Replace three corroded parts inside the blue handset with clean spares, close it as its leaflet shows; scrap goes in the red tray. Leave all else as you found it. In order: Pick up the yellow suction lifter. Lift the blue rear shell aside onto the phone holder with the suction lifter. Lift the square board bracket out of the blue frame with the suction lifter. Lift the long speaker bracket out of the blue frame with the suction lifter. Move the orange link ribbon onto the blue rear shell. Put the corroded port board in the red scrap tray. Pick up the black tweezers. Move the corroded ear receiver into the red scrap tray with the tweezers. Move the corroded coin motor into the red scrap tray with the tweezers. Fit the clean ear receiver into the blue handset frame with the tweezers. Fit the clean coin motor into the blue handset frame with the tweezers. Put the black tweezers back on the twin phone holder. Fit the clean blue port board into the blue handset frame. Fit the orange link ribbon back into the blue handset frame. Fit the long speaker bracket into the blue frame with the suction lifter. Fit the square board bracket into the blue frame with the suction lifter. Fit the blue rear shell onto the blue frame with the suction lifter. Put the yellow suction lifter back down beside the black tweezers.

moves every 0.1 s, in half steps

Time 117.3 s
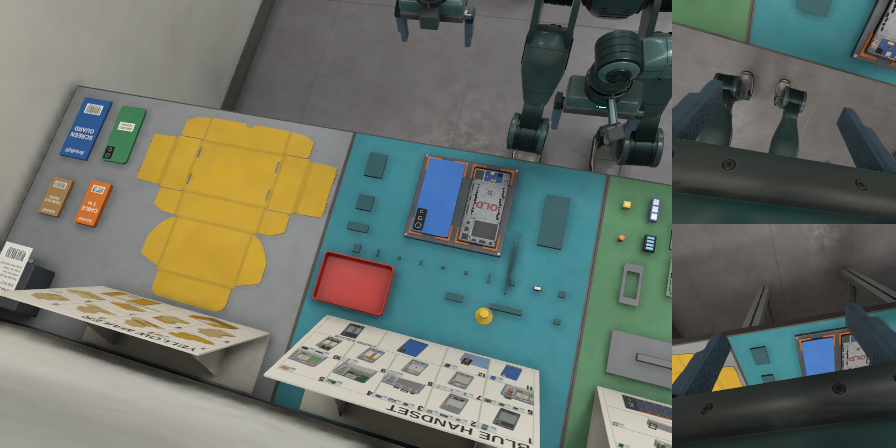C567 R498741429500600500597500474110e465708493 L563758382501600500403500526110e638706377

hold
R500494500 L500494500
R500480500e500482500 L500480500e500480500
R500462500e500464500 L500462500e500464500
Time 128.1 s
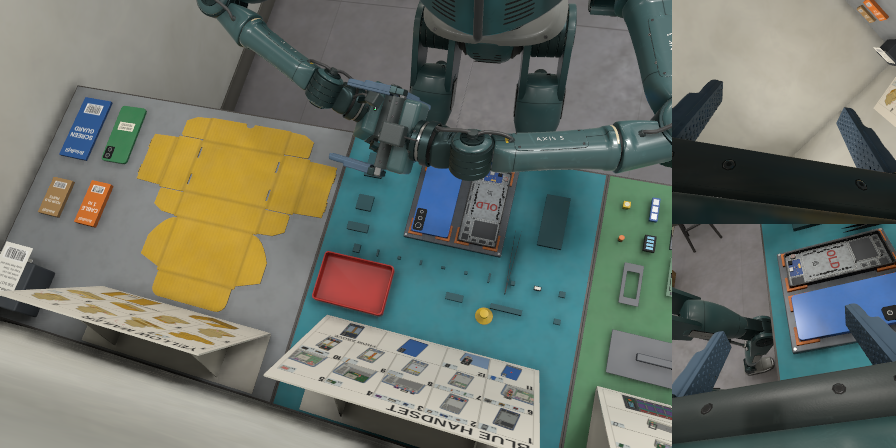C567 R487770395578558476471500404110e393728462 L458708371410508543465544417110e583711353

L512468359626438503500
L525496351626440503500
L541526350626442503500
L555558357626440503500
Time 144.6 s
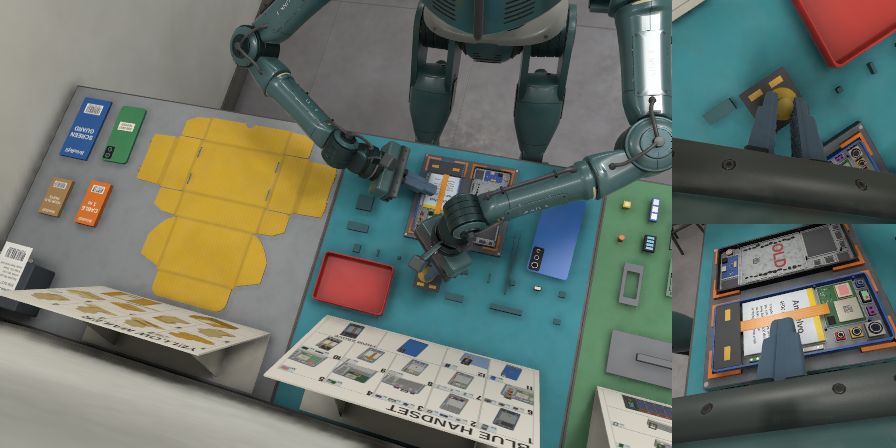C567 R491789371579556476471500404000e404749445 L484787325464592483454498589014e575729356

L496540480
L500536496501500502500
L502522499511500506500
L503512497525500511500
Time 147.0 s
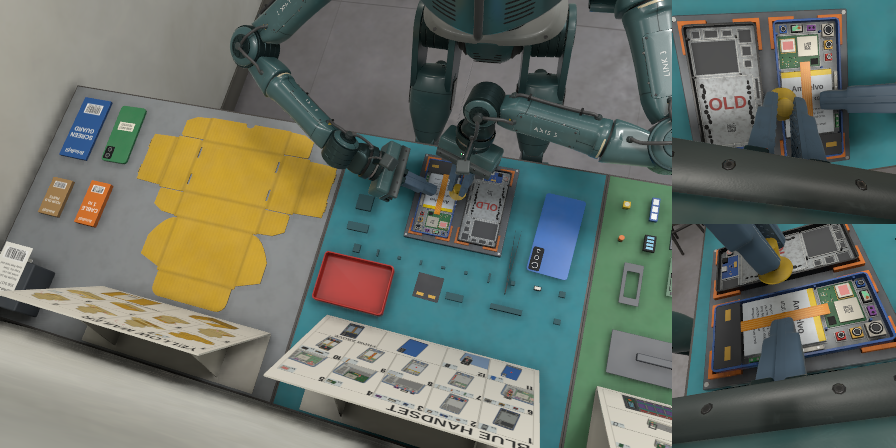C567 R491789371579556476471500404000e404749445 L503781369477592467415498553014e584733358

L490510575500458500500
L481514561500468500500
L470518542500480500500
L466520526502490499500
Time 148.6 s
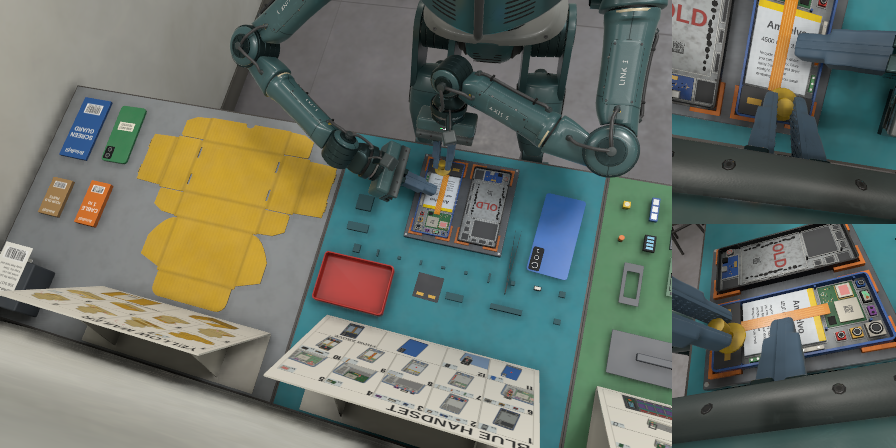C567 R491789371579556476471500404000e404749445 L496788384487592462405498530014e566744363

L499498498501500497500
L499490498e493488494
L499482498500500500500e493480490
L499482498e493476490
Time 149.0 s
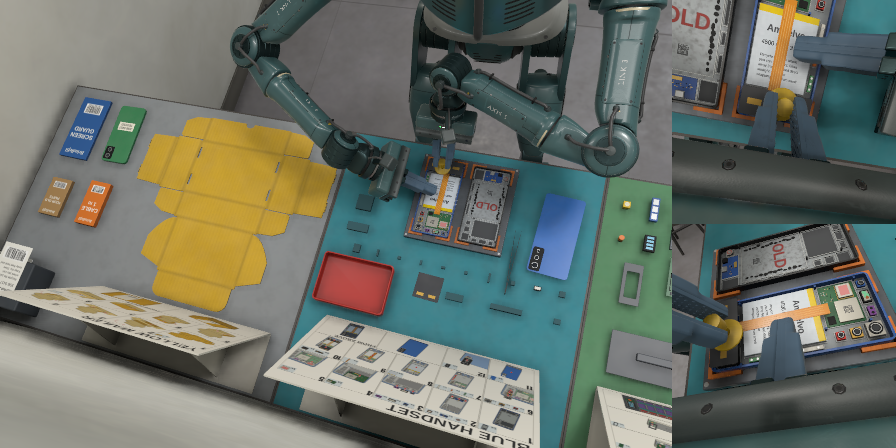C567 R491789371579556476471500404000e404749445 L497785384487592462405499530014e565742362

L500488500
hold
hold
hold
L511490480
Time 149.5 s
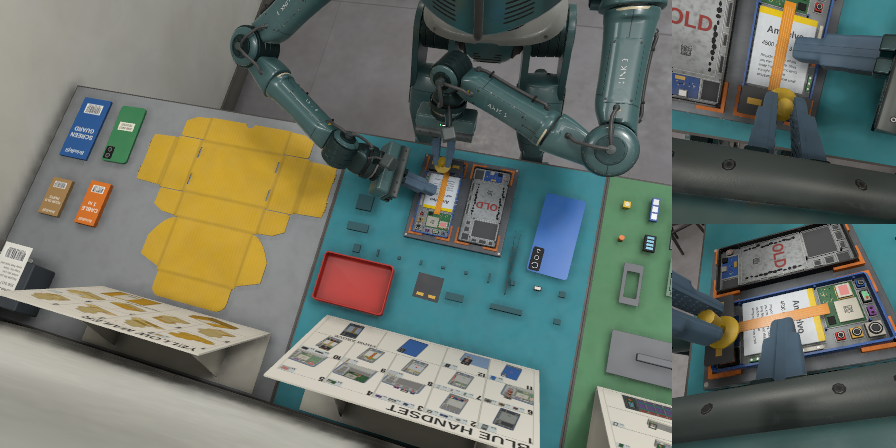C567 R491789371579556476471500404000e404749445 L497784384487592462405499530014e565740361

L523484459
L527488429
L520500408
L517506390e564472487
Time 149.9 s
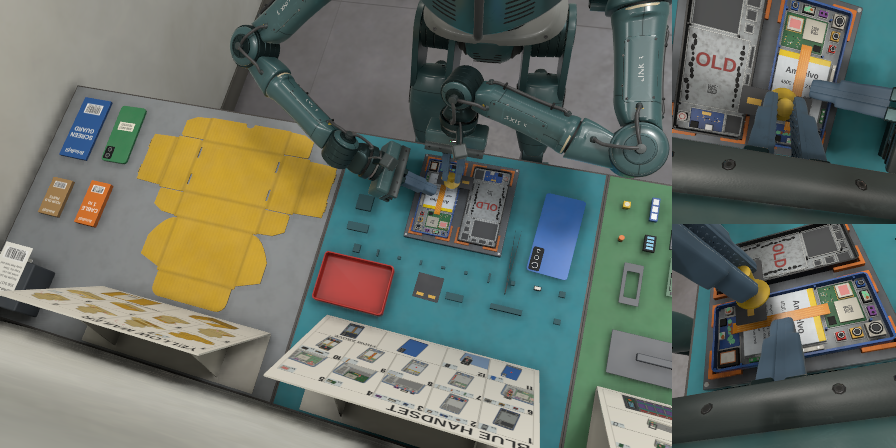C567 R491789371579556476471500404000e404749445 L501782371487592462405499530014e575736358

L516506388e555474491
L515506386e545474493
L514508389
L515510391
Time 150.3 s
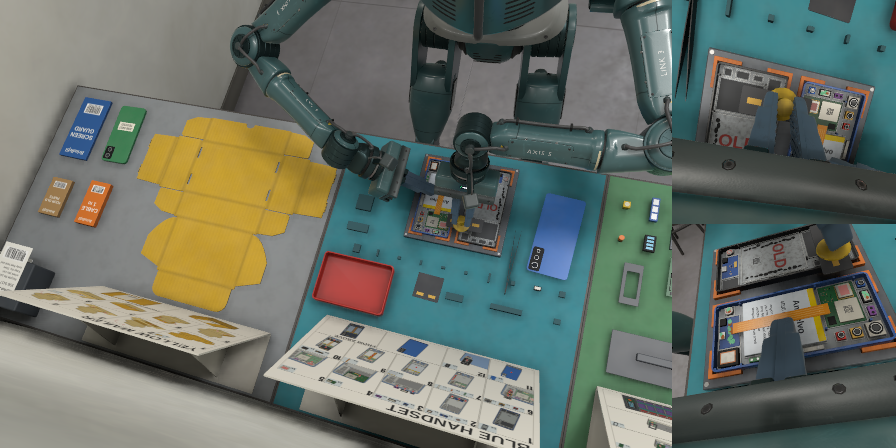C567 R491789371579556476471500404000e404749445 L504783348487592463404499530014e585731357

L514514404
L509526432
L504536465
L501538488
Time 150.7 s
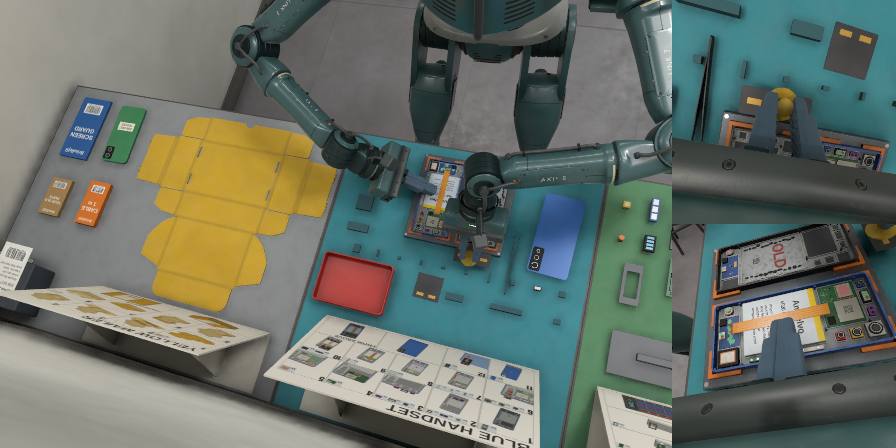C567 R491789371579556476471500404000e404749445 L506787334487592463404499530014e588732357

L501530497
L498518501
hold
hold
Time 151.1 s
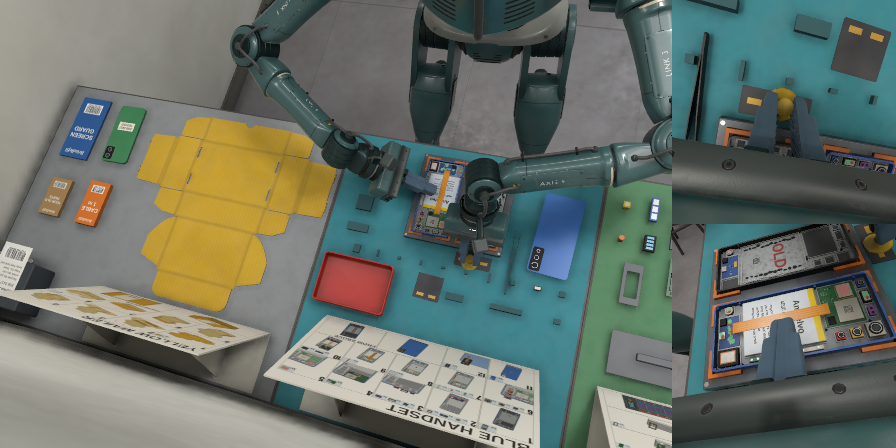C567 R491789371579556476471500404000e404749445 L506792333487592462405499530014e588734358

hold
L499502498500500500512
hold
hold
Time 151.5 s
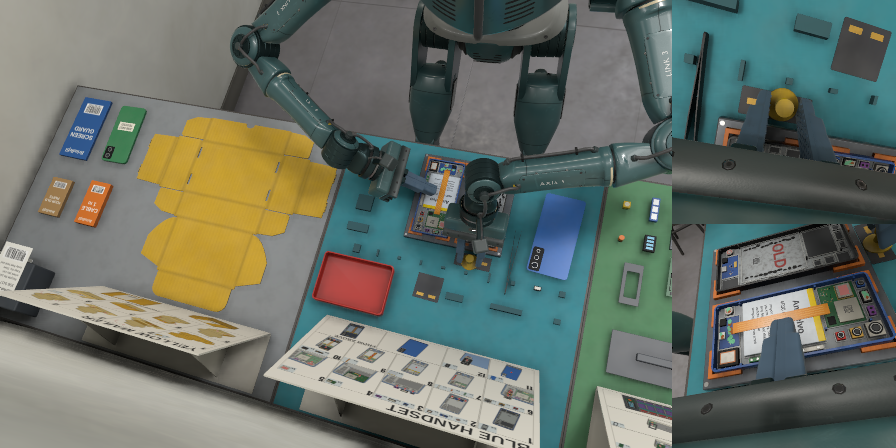C567 R491789371579556476471500404000e404749445 L506792333487592462405499530026e588734358

hold
L499492503
L500474509e499482494
L498462521
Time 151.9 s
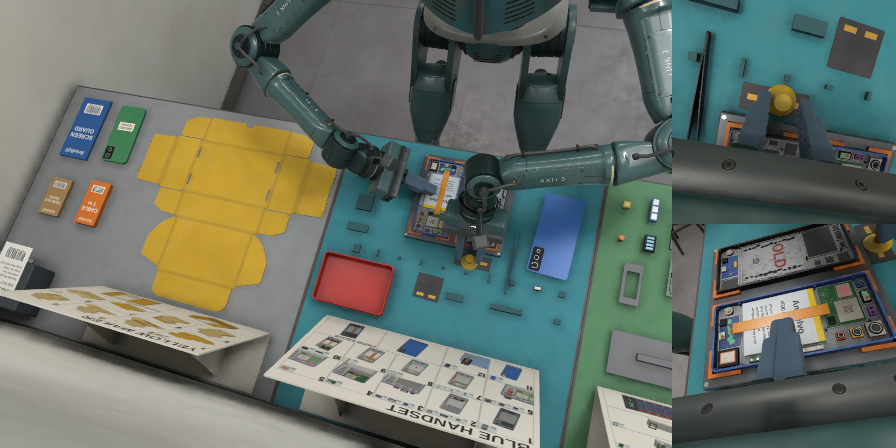C567 R491789371579556476471500404000e404749445 L506789334487592462404499530026e588732357

L496466539497500499500
L494478560496500500500
L491486578494500501500
L491492592494500501500
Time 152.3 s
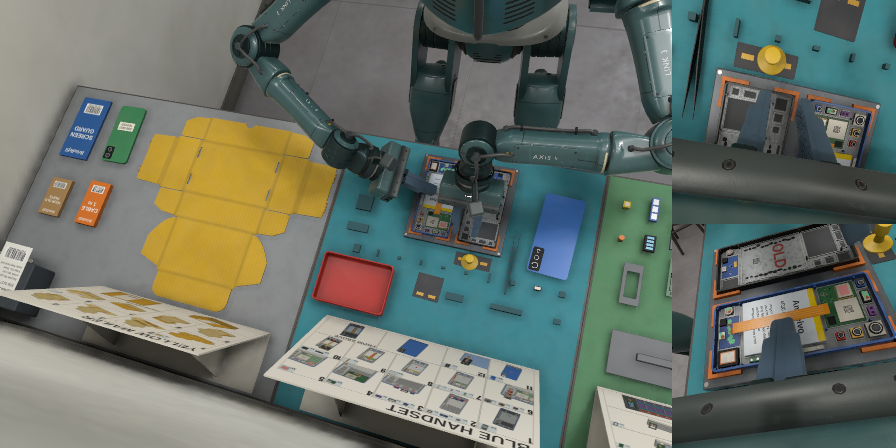C567 R491789371579556476471500404000e404749445 L505784348487590459405499530026e587732357

L488496602494500501500e464516503
L489498603494500501500e454520505
L489498603494500501500e444522507
L483508595494498501500e436530513
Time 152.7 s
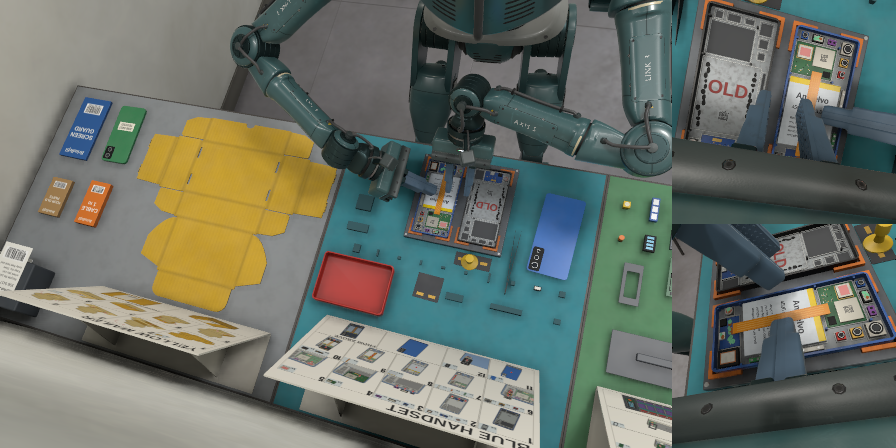C567 R491789371579556476471500404000e404749445 L503783370486588454405500530026e578736358

L470522586e424534521
L469526562497500499500
L483514530
hold
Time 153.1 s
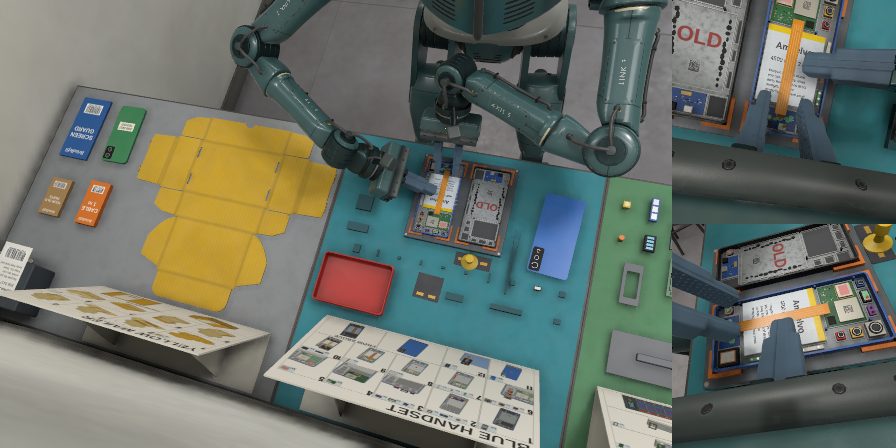C567 R491789371579556476471500404000e404749445 L498786380486587452404501529026e566741362

hold
hold
L499510498502500499492
L499518498
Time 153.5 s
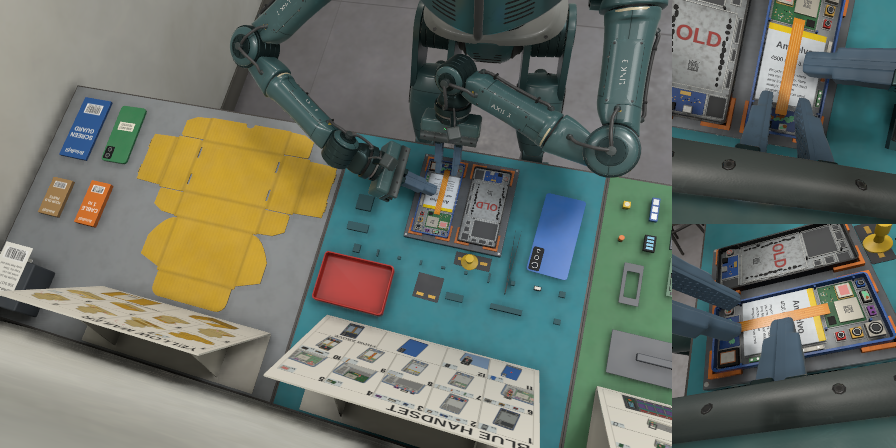C567 R491789371579556476471500404000e404749445 L498788380487587452404501529018e566742362

L499524498
L499522498
hold
L499506498
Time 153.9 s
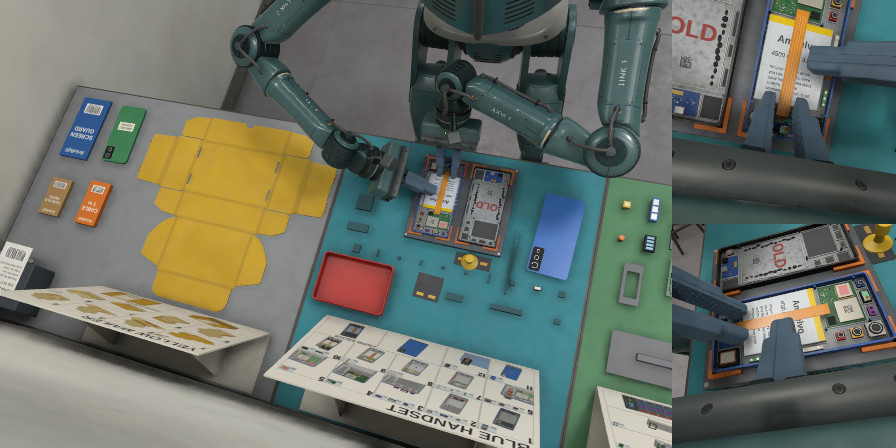C567 R491789371579556476471500404000e404749445 L498791380487587452404501529018e567743363

hold
hold
L500500500501500502492
hold
L499500498500500500495
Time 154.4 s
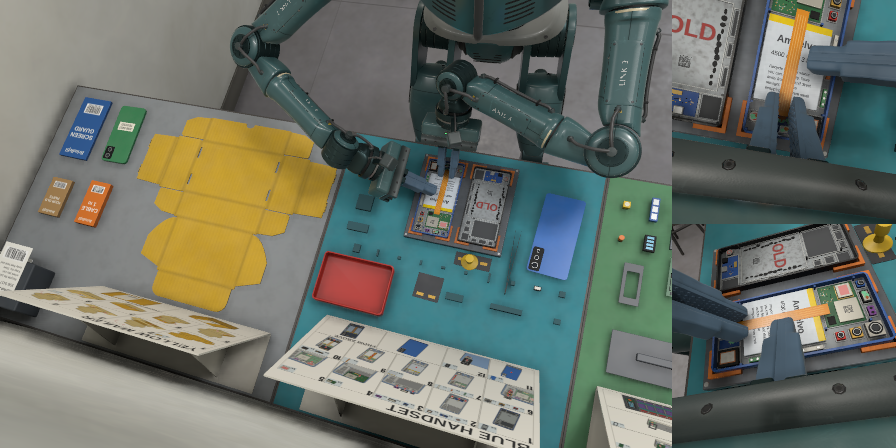C567 R491789371579556476471500404000e404749445 L498791380486587453404500529011e567743363

L499500498499500498495
hold
hold
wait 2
L499494498
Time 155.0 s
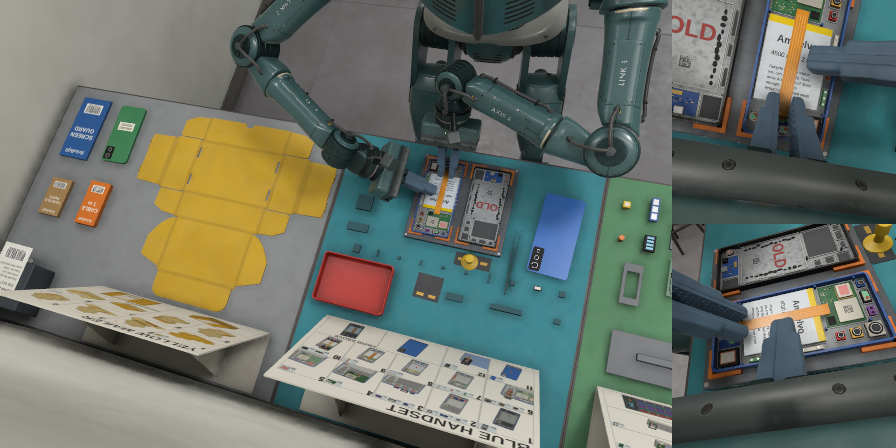C567 R491789371579556476471500404000e404749445 L498791380487587452404501529011e567743363

L499488498
L500486500
L500488500
L500492500
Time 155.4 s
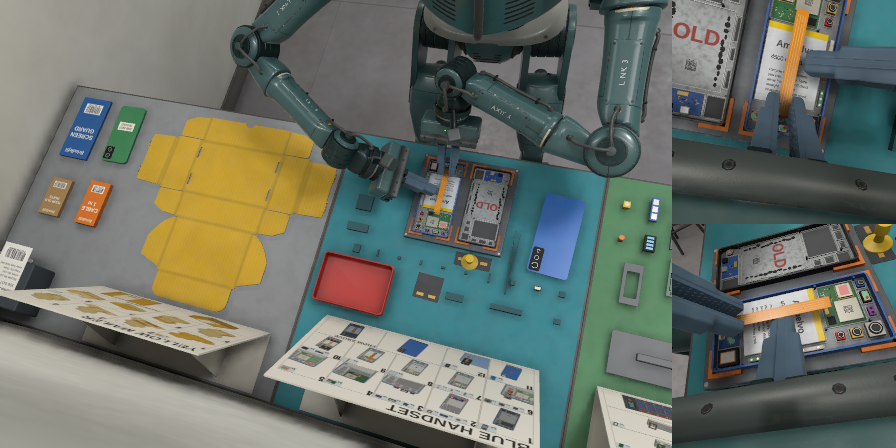C567 R491789371579556476471500404000e404749445 L498788380487587452404501529011e567742362

hold
hold
hold
L524492489
L551484477e556480484
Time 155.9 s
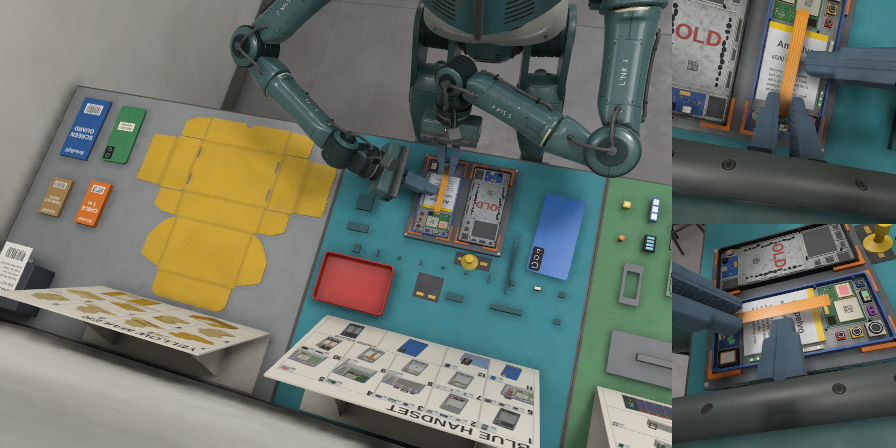C567 R491789371579556476471500404000e404749445 L500787380487587452404501529011e568742362

L576486464e588472481
L589494458e606472488
L598498454e622470498
L601498451e629466510
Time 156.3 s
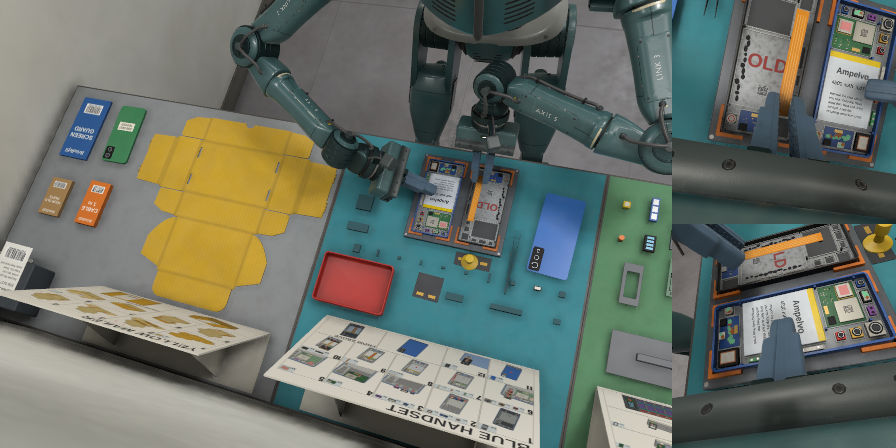C567 R491789371579556476471500404000e404749445 L517785372486587452404501529011e589736359

L601498451e633462524
L599498452e630458536
L601498451e630454551
L599500452e620454563
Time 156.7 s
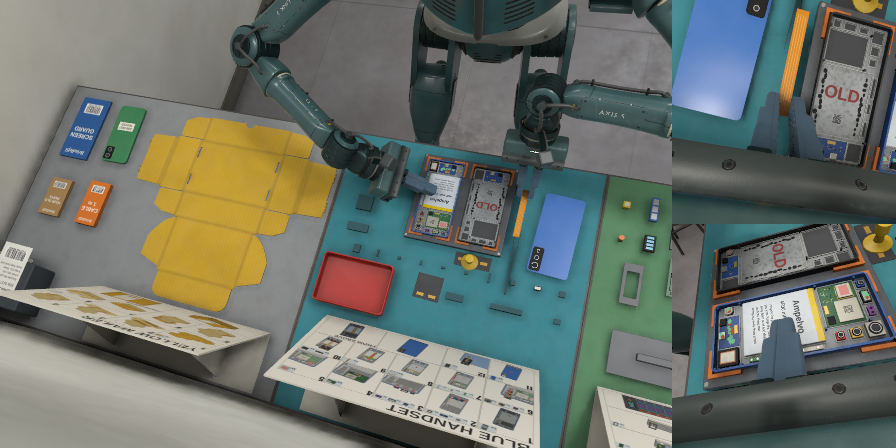C567 R491789371579556476471500404000e404749445 L538784362486587453404501529011e617727366

L592504455e604458567
L580510462
L550524475
L523536488
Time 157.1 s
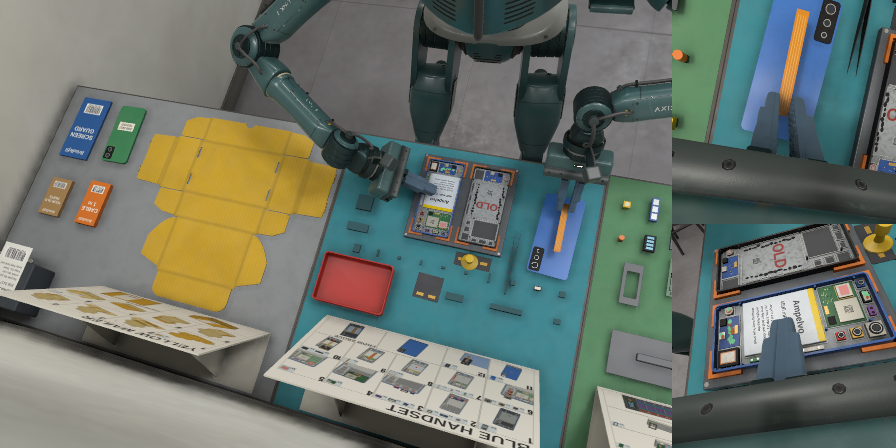C567 R491789371579556476471500404000e404749445 L553786355486587453404501529011e635721378

L506536495
L501530497
L500518500
hold
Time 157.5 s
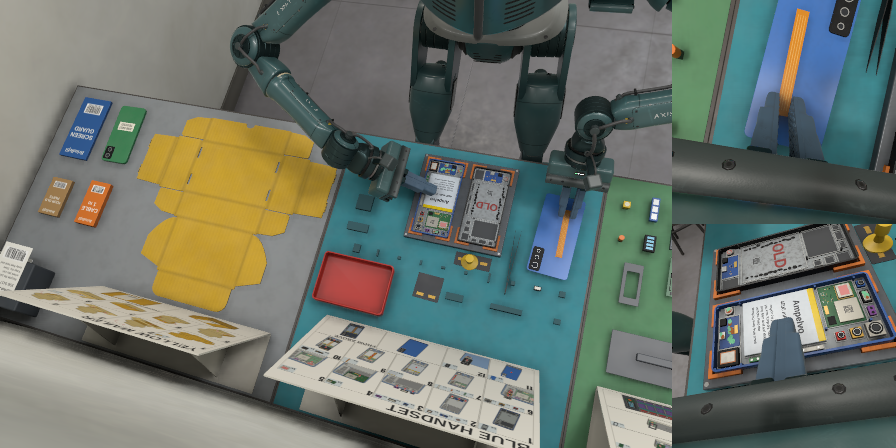C567 R491789371579556476471500404000e404749445 L555792354486587452404501529011e635723379

hold
L497502499502500499510
L497502499502500499506
L499502498
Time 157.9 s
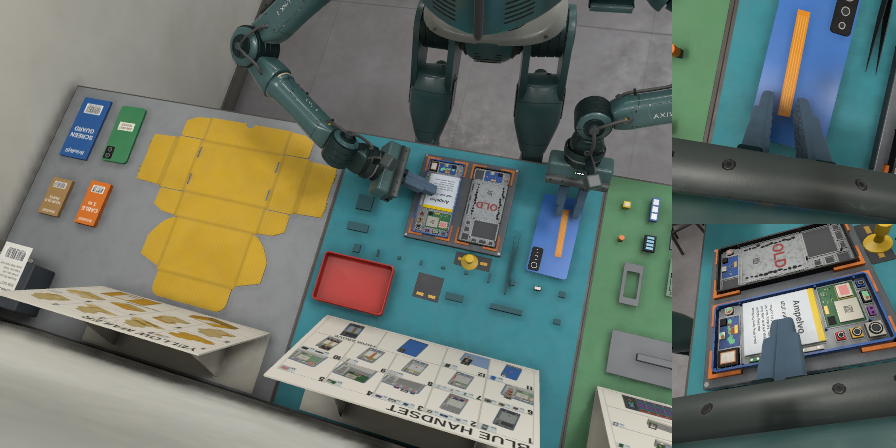C567 R491789371579556476471500404000e404749445 L555792354487587453404501529020e634723379

hold
L499500498
L494484501
L487466506498500501500
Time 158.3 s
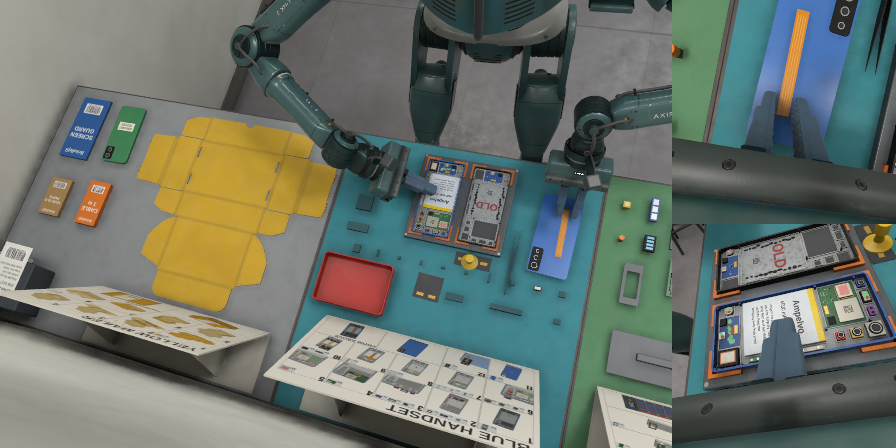C567 R491789371579556476471500404000e404749445 L555791354487587453404501529017e634723379

L471460513
L455470522498500501500e459504461
L438482532498500501500
L424492540496500500500
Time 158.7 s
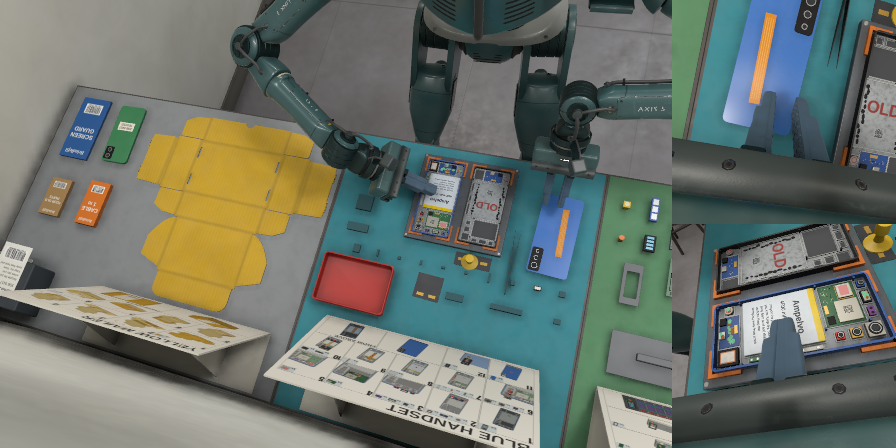C567 R491789371579556476471500404000e404749445 L546785359486586452404501529017e627724372

L410498549496500502500
L405500551496500502500e372550448
L405502551496500502500e365548462
L403502552495500502500e362548476
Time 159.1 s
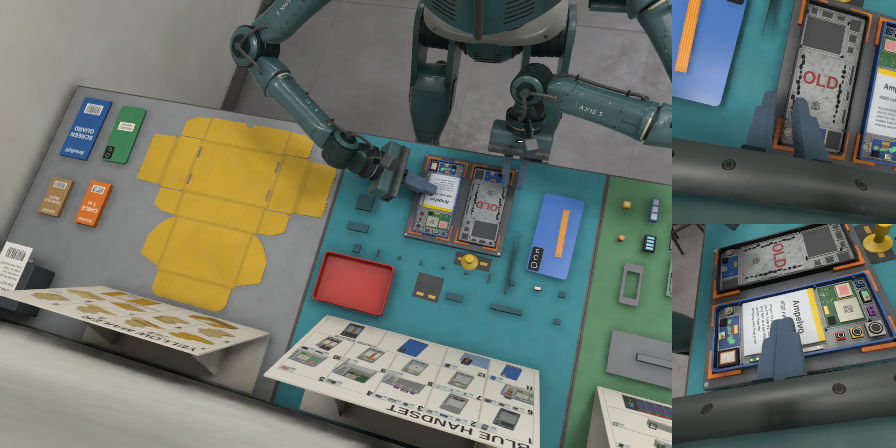C567 R491789371579556476471500404000e404749445 L527784369485585449404501529017e601734361

L401502553495500502500e361548492
L403504552e366538503
L406512550496500502500
L414518547
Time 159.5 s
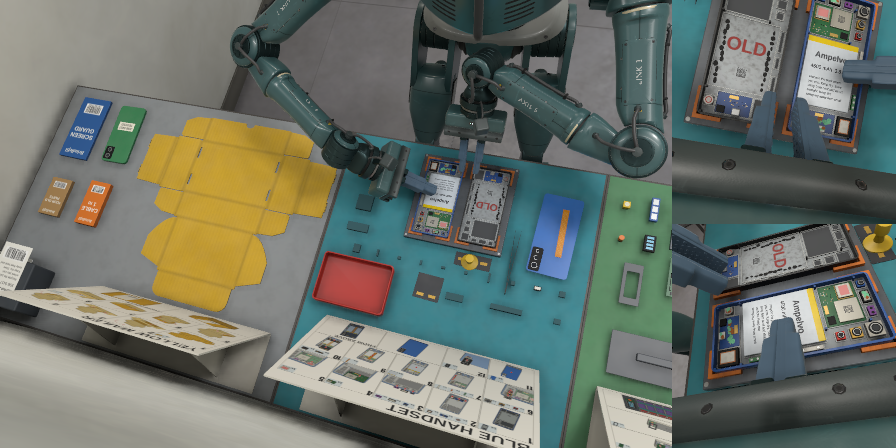C567 R491789371579556476471500404000e404749445 L507785380484583446404501529017e573743362

L444514532
hold
hold
hold
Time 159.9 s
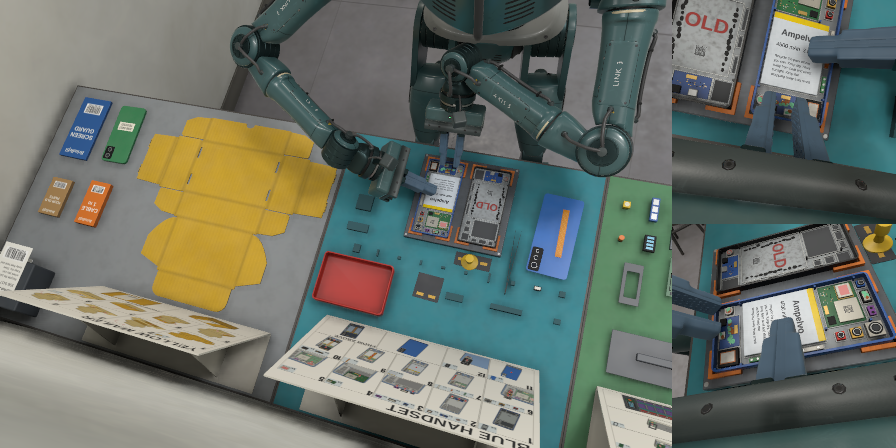C567 R491789371579556476471500404000e404749445 L500787385484582445404501529017e565746365

L499506498500502500510
L498510496
L501514497
L501514497
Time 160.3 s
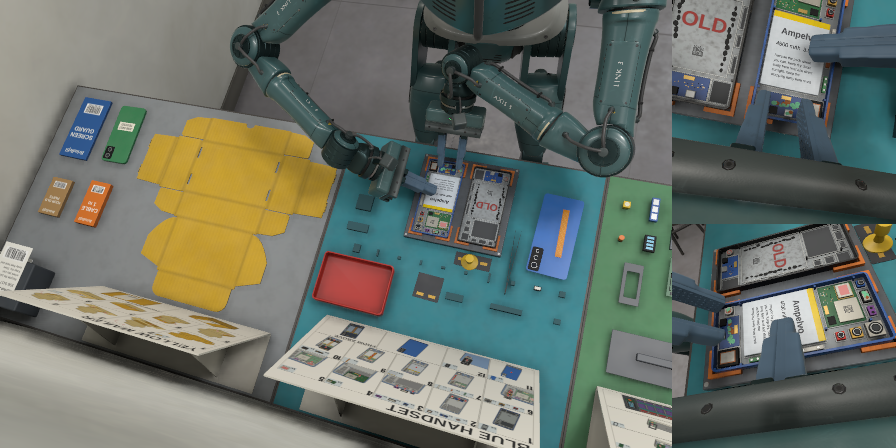C567 R491789371579556476471500404000e404749445 L500788384484582445404501530027e566747365

L499514498
L499514498
hold
hold
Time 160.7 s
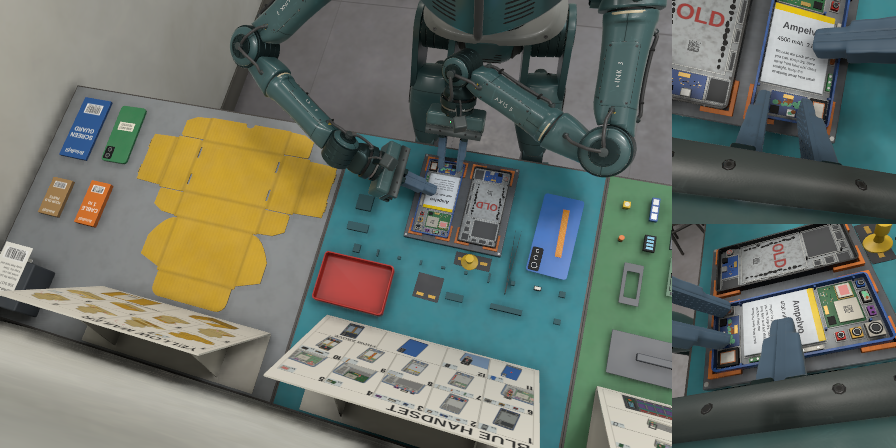C567 R491789371579556476471500404000e404749445 L500791384484582445404501530027e566748365

hold
L500502500500500500495
hold
L500502500502500499495
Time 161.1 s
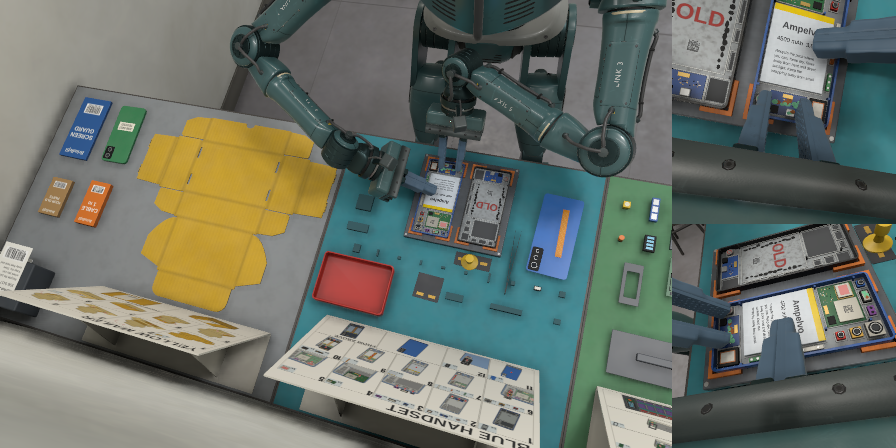C567 R491789371579556476471500404000e404749445 L500791384484582445404501530024e566748365

hold
hold
L500502500500500500500
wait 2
L500494500
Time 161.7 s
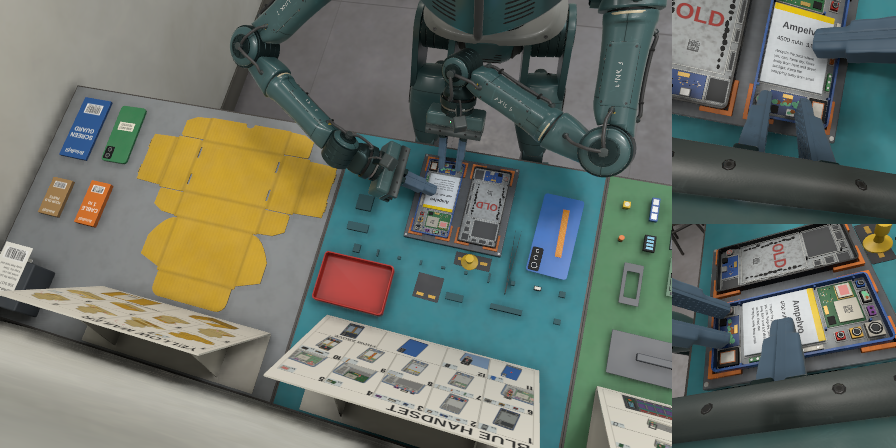C567 R491789371579556476471500404000e404749445 L500791384484582445404501529024e566748365

L499488498e498490495
L499482498e495488494
L499484498
L499490498
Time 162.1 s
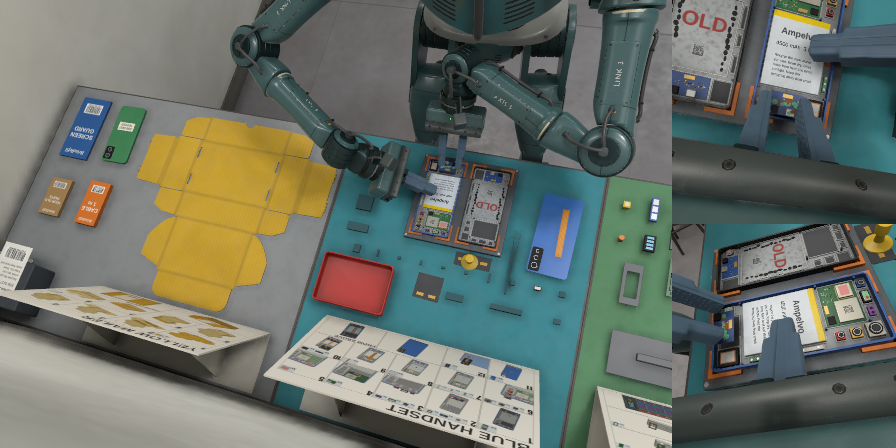C567 R491789371579556476471500404000e404749445 L500788384484582445404501530024e566746364

hold
hold
hold
R483502512503500507500 L504482485
R467482524504500509500 L508466468
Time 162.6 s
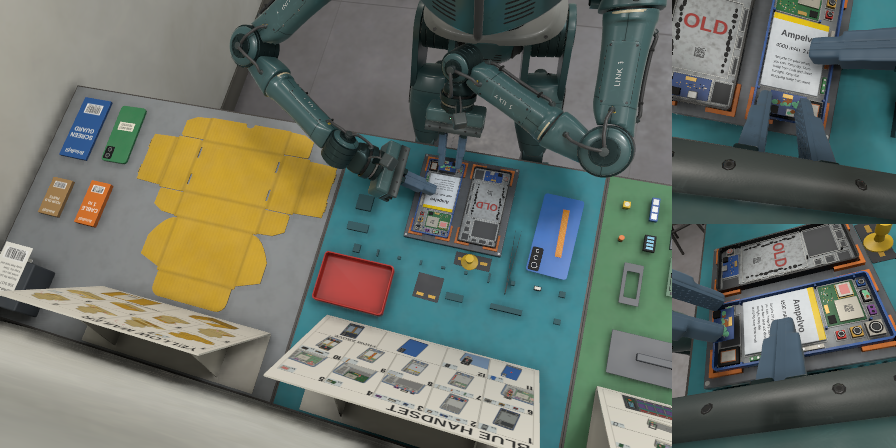C567 R490789372579557476471500404000e403748445 L501786383484582445404501530024e566745364

R451464537504500509500 L501464447500502500500
R440454553505500511500 L490470432
R432458563504500514500 L479478413500504500500e528458479
R429462567504500514500 L471484401500506500500e524458480
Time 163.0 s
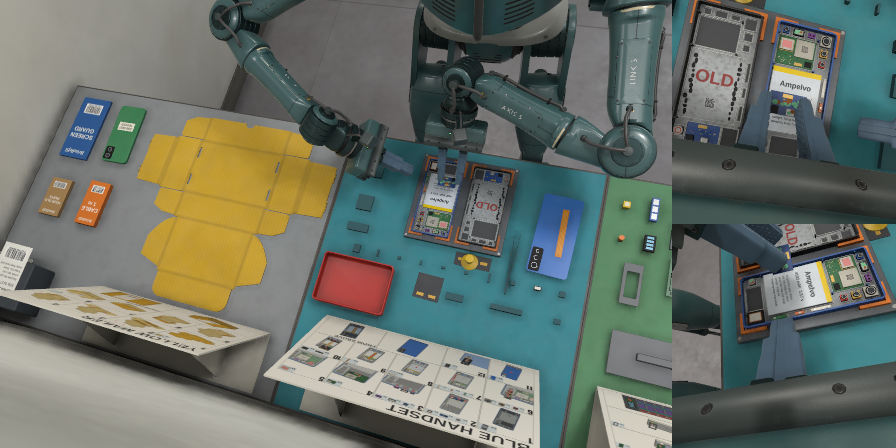C567 R478780382574564477470500404000e395735455 L499780370483582446405501531024e572738360

R435466562505500511500 L460488400500508500500e513464485
R445472553505498511500 L450492406500510500500e498474490
R457478541504498509500 L438498416498514501500e482480495
R467486530502500505500 L428502423498516501500e471486498
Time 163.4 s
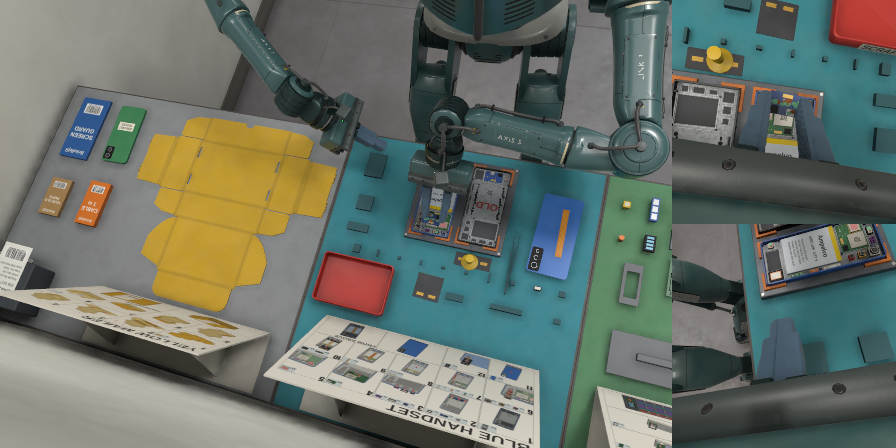C567 R466774393568570480471501404000e391719467 L489778350480582447407501538024e572732357

R481492517 L416506434498520501500e455488502
R492496508501500502500 L408510440501524502500e445490505
R499498503 L403514445501526502500
L401514445500526500500
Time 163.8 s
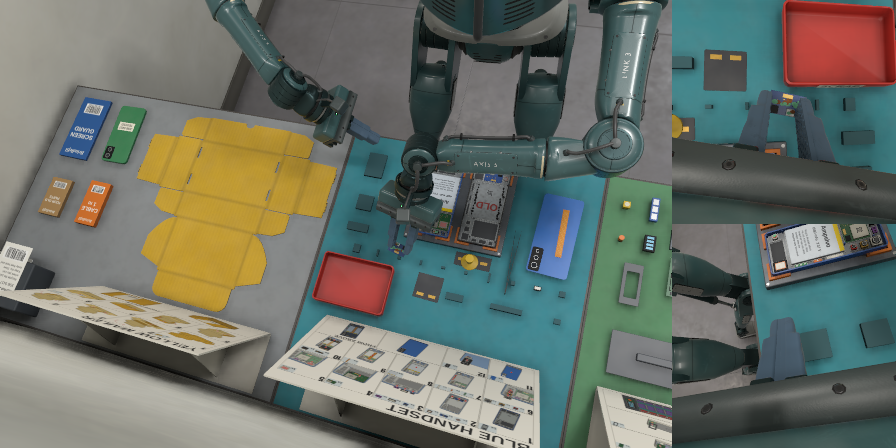C567 R464773396567571480470501405000e391715470 L470780337471583451414501551024e561730358

L402512447498526501500
L407514449498524501500
L425524459499520503500
L446532472500514500500
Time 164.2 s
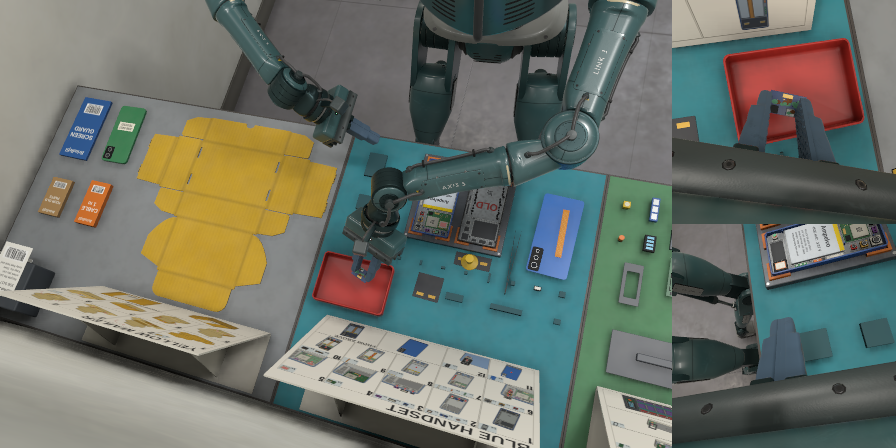C567 R464773396567571480470501404000e391715470 L452783326464582456424501565024e546729364

L470540487500508500500
L488544499
L497542503
L499530503
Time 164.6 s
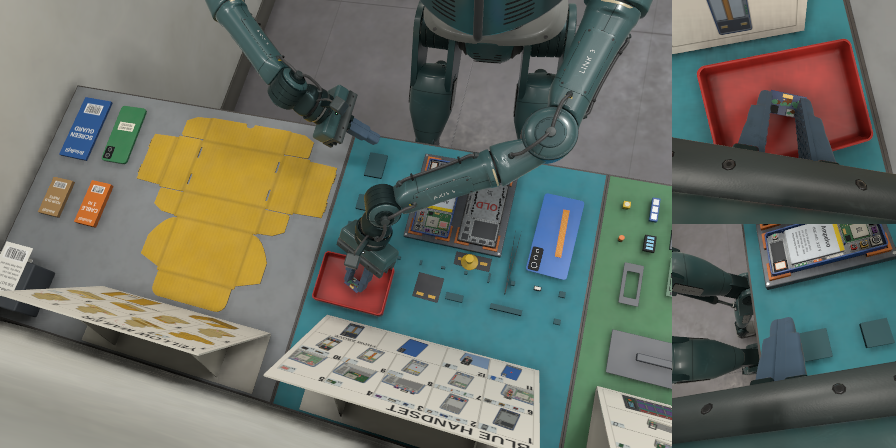C567 R464773396567571480470501404000e391715470 L448790324462582458426500567024e540733368

L499518503
hold
hold
L500502500500500500510
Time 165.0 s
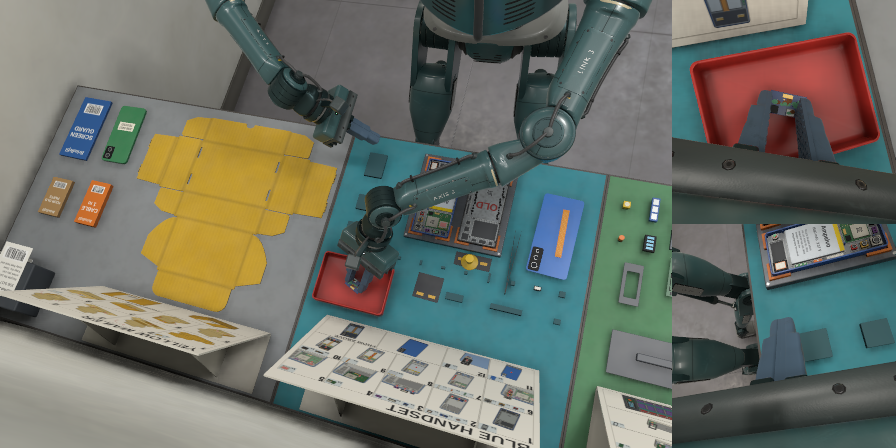C567 R464773396567571480470501404000e391715470 L448793324462582458426500567024e540734368

L500502500500500500504
L500500500
L500492500
L502480499e503484492
